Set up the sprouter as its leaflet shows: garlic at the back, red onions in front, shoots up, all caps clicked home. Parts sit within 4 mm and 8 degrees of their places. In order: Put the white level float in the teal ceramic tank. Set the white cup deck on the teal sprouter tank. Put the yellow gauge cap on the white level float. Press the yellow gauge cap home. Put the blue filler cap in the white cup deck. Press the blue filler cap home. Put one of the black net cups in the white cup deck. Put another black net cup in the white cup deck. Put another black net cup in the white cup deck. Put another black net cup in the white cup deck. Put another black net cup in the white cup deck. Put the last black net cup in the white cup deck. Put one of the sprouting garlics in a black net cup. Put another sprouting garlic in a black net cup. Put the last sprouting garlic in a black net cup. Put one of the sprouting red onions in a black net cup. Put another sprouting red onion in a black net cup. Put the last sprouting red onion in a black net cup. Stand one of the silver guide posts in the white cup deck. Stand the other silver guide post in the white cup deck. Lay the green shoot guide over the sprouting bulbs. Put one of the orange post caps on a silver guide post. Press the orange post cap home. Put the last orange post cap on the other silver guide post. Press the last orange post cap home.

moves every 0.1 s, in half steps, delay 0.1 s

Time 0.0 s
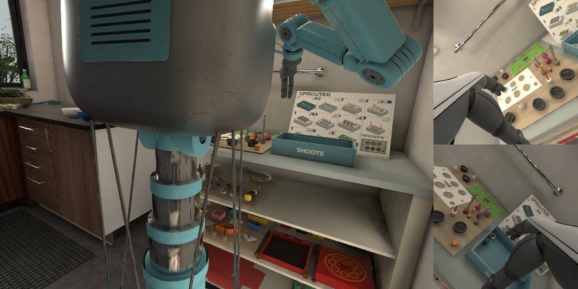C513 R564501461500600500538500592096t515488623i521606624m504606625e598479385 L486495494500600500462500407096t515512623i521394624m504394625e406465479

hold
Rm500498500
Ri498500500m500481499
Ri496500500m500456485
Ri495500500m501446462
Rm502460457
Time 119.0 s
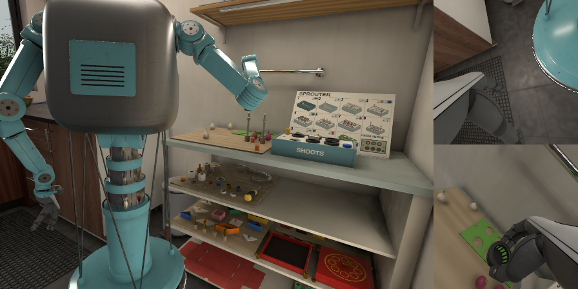C513 R545515545500600501536499593047t516515624i524577625m506578625e533501460 L332640451488583445509446417096t515512623i521394624m504394625e328519437

R557488405498472500500
R557488405498472500500
R557490405498472498500
R556490403498474498500
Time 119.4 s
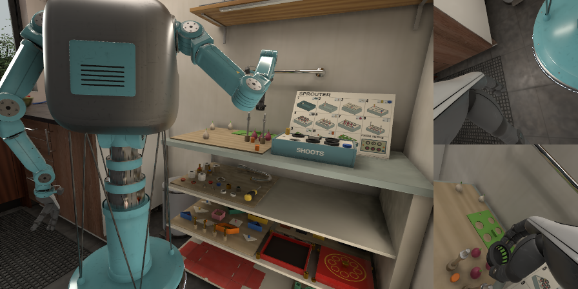C513 R557512524500600500516500599047t516515624i524577625m506578625e528501447 L332640451488583445509446417096t515512623i521394624m504394625e328519437

R557488405500474500500
R555488406500472500500
R555490406498472500500
R554490404498472498500e512460473
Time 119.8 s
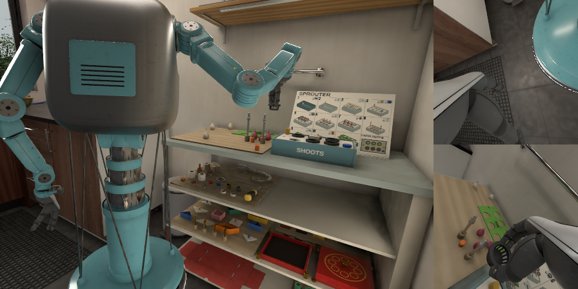C513 R568510504500600501496499600047t516515624i524577625m506578625e527497439 L332640451488583445509446417096t515512623i521394624m504394625e328519437

R555496406498472498500e516450470
R555508406498474500500e516454478
R549532417498476500500
R537564438498482498500
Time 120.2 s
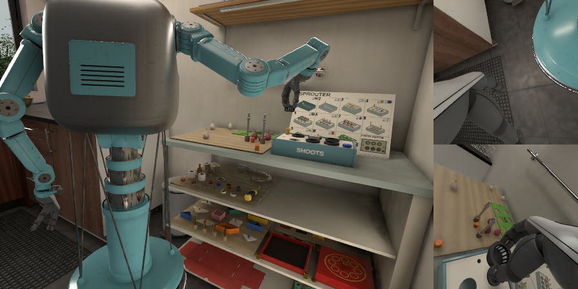C513 R580510484499600501477499597047t516515624i524577625m506578625e530488434 L332640451488583445509446417096t515512623i521394624m504394625e328519437

R524588460498488498500
R510594481
R503582495
R500560500
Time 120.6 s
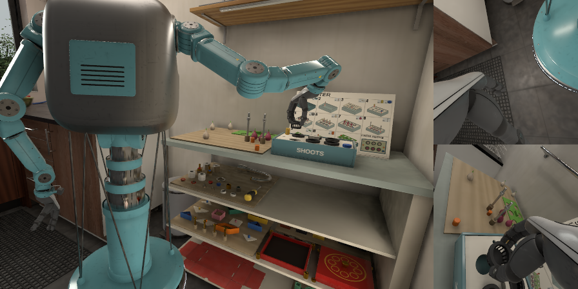C513 R584528477499600500470500595047t516515624i524577625m506578625e529490435 L332640451488583445509446417096t515512623i521394624m504394625e328519437

R500536500
hold
hold
hold
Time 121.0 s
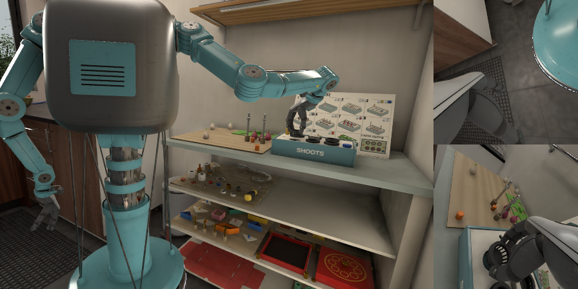C513 R584534477500600500470500595047t516515624i524577625m506578625e528493436 L332640451488583445509446417096t515512623i521394624m504394625e328519437

hold
R500510502
R502520502
R502524502
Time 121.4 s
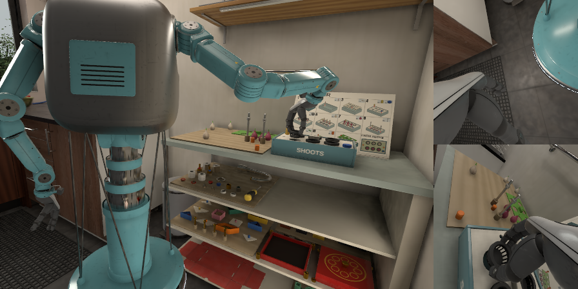C513 R584536477500600500470500595047t516515624i524577625m506578625e528493436 L332640451488583445509446417096t515512623i521394624m504394625e328519437

R502524500
R500522500
R500520500t500508499i499496500m500496499
R500514500t500503500i500499500m500499500
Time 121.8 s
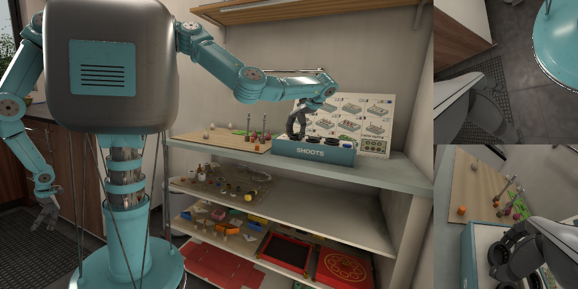C513 R584540477500600500470500595047t515515624i524577625m506578625e528494437 L332640451488583445509446417096t515512623i521394624m504394625e328519437

Rt500499500i500501500m500501500
Rt500499500i500501500
R500504500t500498500i500502500m500502500
Rt500498500i500503500m500503500
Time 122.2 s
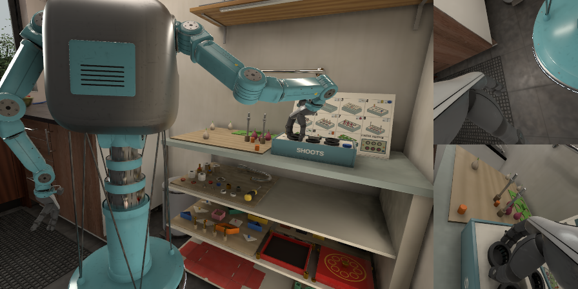C513 R584542477500600500470500595050t515514625i524579625m506578625e528495438 L332640451488583445509446417096t515512623i521394624m504394625e328519437

Rt500497500i500504500m500504500
Rt500497500m500504500
R500498500t500496500i500503500
R500488500m500503501
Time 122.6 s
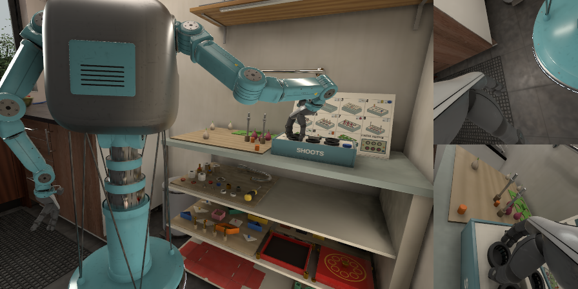C513 R584542478500600500470500595055t515512624i524582625m506582625e528495438 L332641451488583445509446417096t515512623i521394624m504394625e328519437

R500482500t500499500i500501500m500501501
R500480500t500501500i500499500m500499500
R500486500
hold
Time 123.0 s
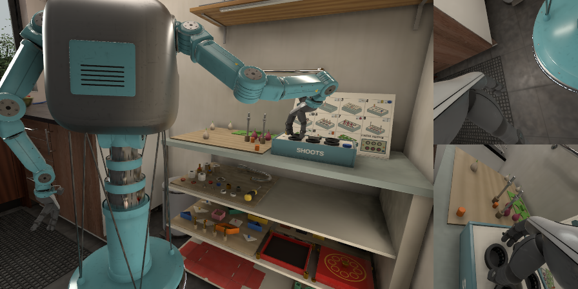C513 R584538477500600500470500595058t515510624i524583625m506583626e528494437 L332640451488583445509446417096t515512623i521394624m504394625e328519437

hold
hold
Ri500501500m500499500
Rt500495501i498507501m499488495
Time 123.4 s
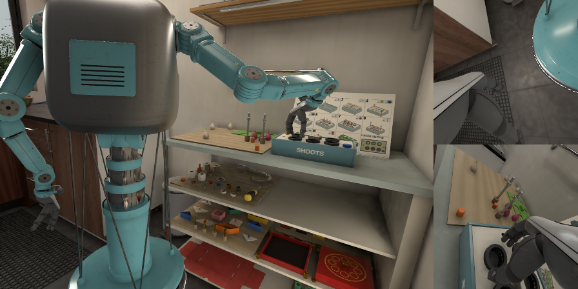C513 R584538477500600500470500595057t515511624i524583625m506583625e528494437 L332640451488583445509446417096t515512623i521394624m504394625e328519437

Rt500487501i495515501m499470480
Rt500481499i494519499m499466462
Rt500483497i494515497m500476461
Rt500490498i498507498m500491475
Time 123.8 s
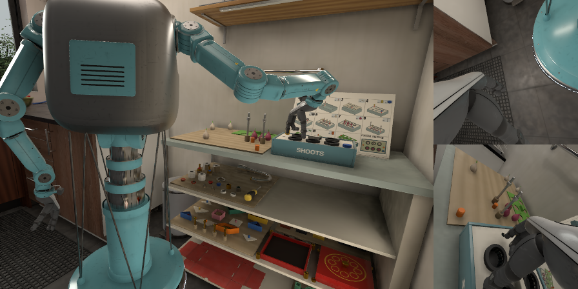C513 R584538477500600500470500595065t515495625i519601625m505548595e528494437 L332640451488583445509446417096t515512623i521394624m504394625e328519437

Ri497502499m501498487
Rm501499494
Rm501500496
R498488500
